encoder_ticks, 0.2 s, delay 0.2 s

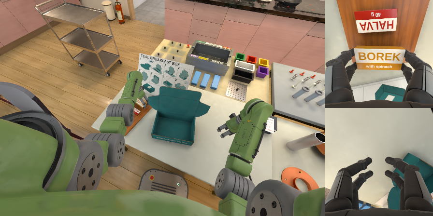R joints 17 -28 73 64 129 143 -12, 433 -280 940, -1 9 -100, -51 85 8, 30, tips 18 -23 147, 18 23 146, -18 23 146, -18 -23 146. L joints 11 27 29 27 30 -99 -96, 607 296 826, 0 0 -100, 44 90 0, 102, tips 18 60 147, 18 -58 147, -18 -58 147, -18 60 147. Torso joints 783. Base. Camera 102 15 1616, 52 11 -85, 21 -98 0
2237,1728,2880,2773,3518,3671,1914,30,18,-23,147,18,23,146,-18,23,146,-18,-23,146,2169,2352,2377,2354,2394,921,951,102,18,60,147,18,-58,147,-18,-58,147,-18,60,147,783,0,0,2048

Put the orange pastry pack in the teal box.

2237,1727,2880,2774,3518,3671,1914,30,18,-23,147,18,23,146,-18,23,146,-18,-23,146,2181,2133,2641,2435,2493,709,1102,88,18,52,148,18,-44,148,-18,-43,149,-18,45,148,783,0,0,2048
